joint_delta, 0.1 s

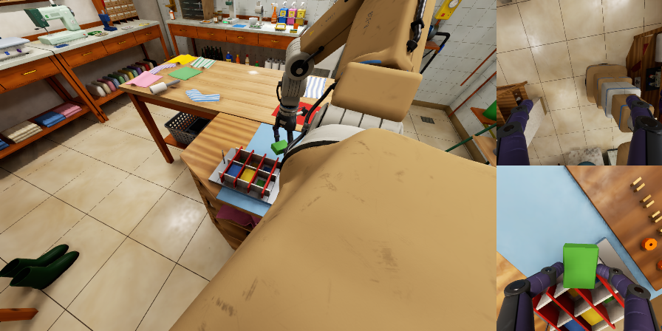R joints 0 125 -43 120 -38 12 -33, 185 -557 112, 0 -1 -100, -82 57 0, 41, tips 0 -28 146, 0 30 147. L joints -18 146 36 110 -69 49 -122, 330 335 340, 0 0 -100, 0 -100 0, 126, tips 0 75 146, 0 -74 147. Torso joints 581. Base. Head -60 50. Camera 53 -68 566, 32 -55 -77, -87 -50 0

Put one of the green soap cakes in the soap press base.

R371493690497466498443485t500514496i500480494 L501500499498499502498500 B500500500
